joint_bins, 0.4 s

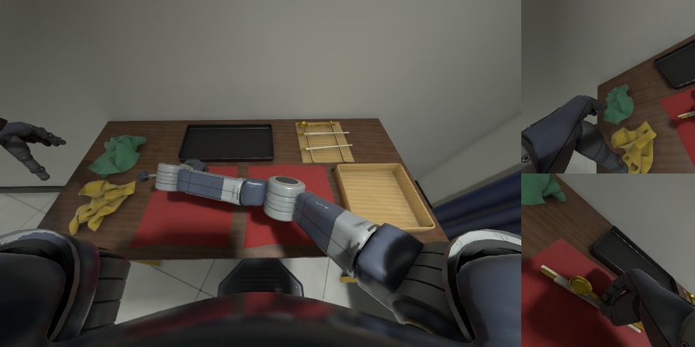R joints -41 59 -57 43 10 -77 79, 455 262 24, 0 1 -100, 100 4 0, 3, tips 16 40 124, 21 57 125, 5 58 125, -13 59 121, -28 55 109. L joints 96 70 -52 95 68 -91 2, 381 550 263, 0 0 -100, -96 -30 0, 96, tips 15 12 123, 21 -106 124, 4 -106 125, -13 -107 122, -28 -104 102. Torso joints 596. Base. Head 0 57. Camera 103 4 624, 54 0 -84, 0 -100 0

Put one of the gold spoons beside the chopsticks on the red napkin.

127 127 128 127 127 129 129 0 128 128 128 128 128 128 128 128 128 128 128 128 128 128 128 128 128 128 128 128 128 128 255 128 128 128 128 128 128 128 128 128 128 128 128 128 128 128 128 128 128 128 128 128
